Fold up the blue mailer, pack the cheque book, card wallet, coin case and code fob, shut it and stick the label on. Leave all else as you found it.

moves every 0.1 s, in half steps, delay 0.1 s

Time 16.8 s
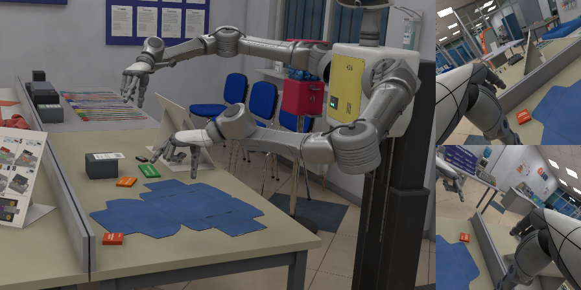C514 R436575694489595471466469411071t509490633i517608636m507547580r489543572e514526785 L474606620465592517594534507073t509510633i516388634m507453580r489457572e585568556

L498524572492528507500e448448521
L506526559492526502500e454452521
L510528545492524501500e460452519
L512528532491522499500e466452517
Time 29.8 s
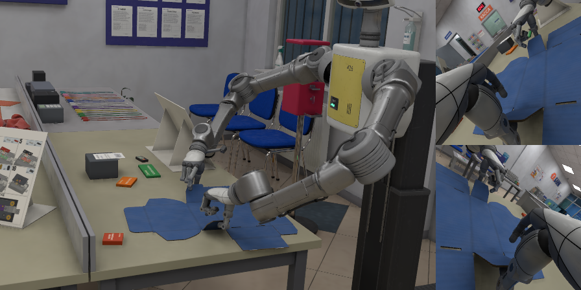C514 R487651699492595470475469408028t515520622i517581624m507547581r489543571e534575806 L505651633478595522567531433028t515480622i517419623m507453580r489457571e592575554

R513478456500508500500 L489478544502492499500
R511486450498516501500 L486486549503484501500t500499500e450480522
R513494448496522501500t500501500 L485494551503478503500
R513502448493528504500 L482502550504472507500t500498500
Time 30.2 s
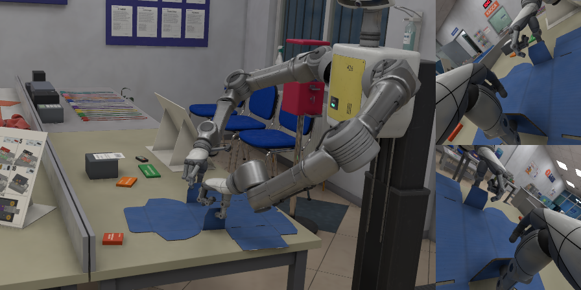C514 R489647689489595470468468411028t515519622i517581624m507547581r489543571e529571802 L502647643475595521573532439029t515481622i517419623m507453580r489457571e583569556

R511512450493532504500t500502500 L484514547504468507500
R511524456495532504500e503554463 L487524544502468506500
R511534463495526504500e507556462 L491534537501474504500
R507544470497518503500e512556465 L492542528501480504500
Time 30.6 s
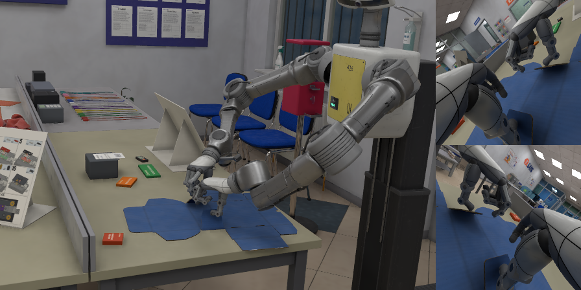C514 R491651679481593469450463422027t515520622i517581624m507547581r489543571e529579795 L498651652468593517583537458027t515480622i517419623m507453580r489457571e575574564

R507538481501512502500e512546473 L495538518499488503500
R504518492e508524487 L501518508
R502494506500496500500e499494504 L506492494500504500500
R498468520500484500500 L508466480499516498500t500501501
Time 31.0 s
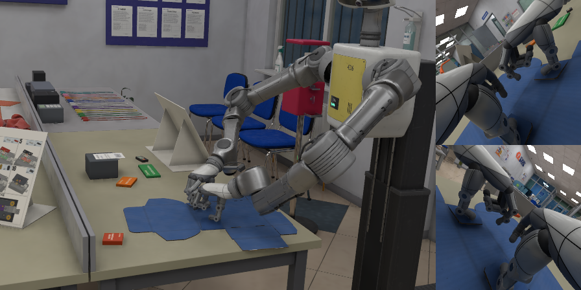C514 R492656676478593470445463425026t515522622i517581624m507547581r489543571e530587790 L497656655466593515585537463026t515478621i517419623m507453580r489457571e574581570

R495450535501476497500t500499500 L512450465499524496500t500501501e511438456
R493454549507470496500t500499500 L519454454496530495500e517434455
R492468555507468496500 L521470449496532493500t500501500
R490484554505472496500t500499500 L521486449498528492500
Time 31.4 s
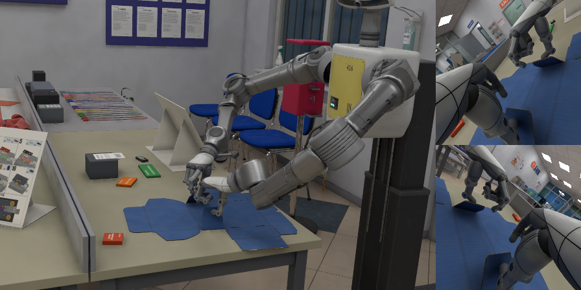C514 R490649683484594470457466417027t515521622i517581624m507547581r489543571e528575797 L500649649470594518579535450027t515479622i517419623m507453580r489457571e576570562

R495480550503480497500 L521480453498520494500
R501456544502486499500 L526456462499514498500
R522440543502490499500 L542440474500510500500
R549446547500494500500 L568446482500506500500
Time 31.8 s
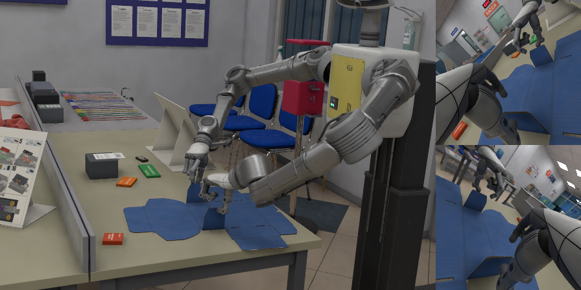C514 R489643693490595470470469410027t515520622i517581624m507547581r489543571e529566804 L504643639476595520571531437028t515480622i517419623m507453580r489457571e584563554

R572464553500496500500 L587464491500504500500
R585488557 L600488497500504500500
R587500556499498498500 L604502498e557496475
R589504553499496498500 L604504498501502497500e560496477
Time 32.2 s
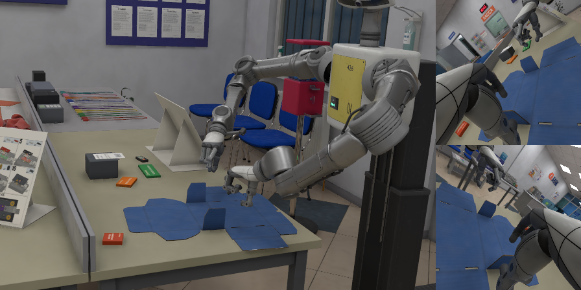C514 R503635704490595470473469409027t515520622i517581624m507547581r489543571e537558817 L522635637477595521569531435028t515480622i517419623m507453580r489457571e595555547

R589506555 L604504498501504497500e565502479
R589508555 L606506497e567502480
R588516552500498500500 L602516499500502500500
R584532545 L594532504500502500500
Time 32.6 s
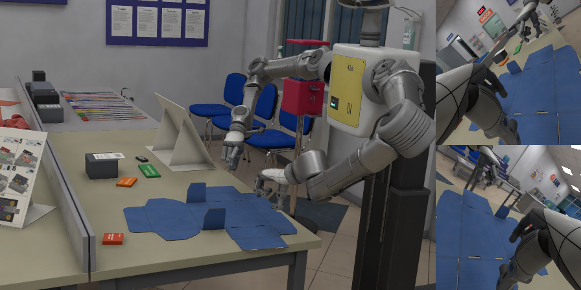C514 R525637718491595470475469408027t515520622i517581624m507547581r489543571e553558829 L547637636477595522568531434028t515480622i517419623m507453580r489457571e609555542

R568548535499498498500 L575546505
R547554521 L551554507
R526542508 L527544506
R511520503 L511520503
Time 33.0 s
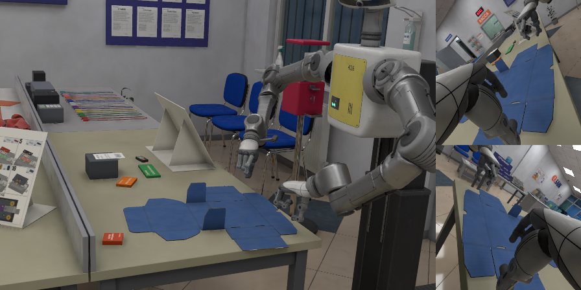C514 R538647724492595470476469408027t515520622i517581624m507547581r489543571e569567835 L562647637477595522567531433028t515480622i517419623m507453580r489457571e621563541

hold
hold
hold
R502506499 L500506500
R500514500 L500514500e492508502
